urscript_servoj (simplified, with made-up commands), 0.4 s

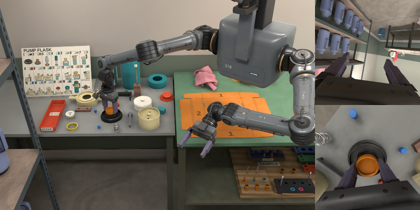R joints 96 13 117 82 63 10 -13, 406 -605 792, 0 0 -100, 13 -99 0, 57. L joints 70 28 -96 117 -12 -90 108, 537 20 924, 92 0 -39, 0 100 0, 94. Torso joints 335. Base. Camera 1435 575 1876, -64 -52 -57, -62 79 -3
right: servoj([1.6841, 0.2272, 2.0414, 1.4254, 1.0964, 0.1759, -0.2266])
right: rq_move(101)
left: servoj([1.2224, 0.4801, -1.6816, 2.0471, -0.2178, -1.5667, 1.8869])
left: rq_move(0)
set_torso([0.335])
set_base([0.000, 0.000, 0.0000])

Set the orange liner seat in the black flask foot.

right: servoj([1.6801, 0.2277, 2.0451, 1.4215, 1.0949, 0.1769, -0.2235])
right: rq_move(106)
set_base([0.000, 0.000, 0.0001])
